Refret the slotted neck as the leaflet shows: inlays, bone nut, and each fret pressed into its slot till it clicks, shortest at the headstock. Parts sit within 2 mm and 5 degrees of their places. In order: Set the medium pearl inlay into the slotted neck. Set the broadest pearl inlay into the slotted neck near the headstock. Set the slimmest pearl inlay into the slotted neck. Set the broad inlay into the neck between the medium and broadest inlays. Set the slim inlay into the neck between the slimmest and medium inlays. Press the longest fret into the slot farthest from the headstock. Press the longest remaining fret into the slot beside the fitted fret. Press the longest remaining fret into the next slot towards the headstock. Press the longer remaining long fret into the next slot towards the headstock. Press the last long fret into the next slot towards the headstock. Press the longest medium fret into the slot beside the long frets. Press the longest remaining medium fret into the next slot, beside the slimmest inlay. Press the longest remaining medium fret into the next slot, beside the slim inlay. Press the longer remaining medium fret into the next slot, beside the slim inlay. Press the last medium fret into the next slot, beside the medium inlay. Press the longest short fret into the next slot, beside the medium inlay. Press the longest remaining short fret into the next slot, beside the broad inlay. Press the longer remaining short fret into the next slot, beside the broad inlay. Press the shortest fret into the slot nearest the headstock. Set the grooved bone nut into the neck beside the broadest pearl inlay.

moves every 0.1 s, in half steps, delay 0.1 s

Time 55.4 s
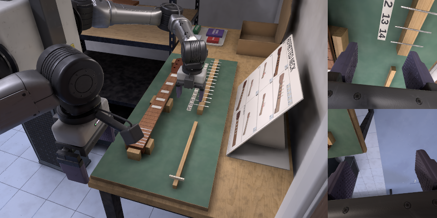C539 R464596331500600500472500404094e401558280 L526643444499600500595501470071e504595521

L530538497e504510486
L507528500e500506496
hold
hold
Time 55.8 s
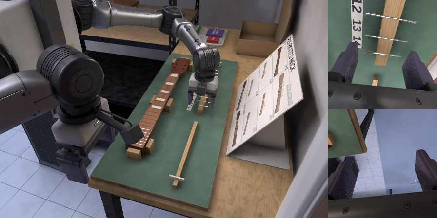C539 R464596331500600500472500404094e401558280 L532649443500600500595501470071e504597520

hold
L500508500
L500516500
L500516500
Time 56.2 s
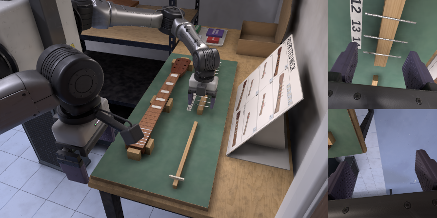C539 R464596331500600500472500404094e401558280 L532650443500600500595500470071e504597519

L500510500
hold
hold
L500500500500500500477
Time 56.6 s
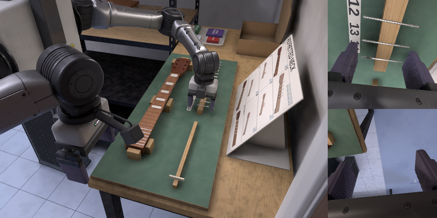C539 R464596331500600500472500404094e401558280 L532652443500600500595500470071e504598519

hold
hold
hold
hold
hold
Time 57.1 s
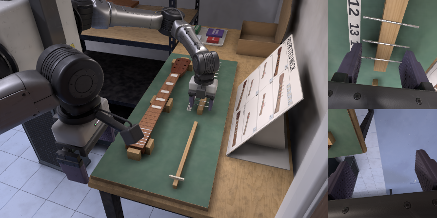C539 R464596331500600500472500404094e401558280 L532652443500600500595500470059e504598519

hold
hold
L497476498
L487454490
L463448473
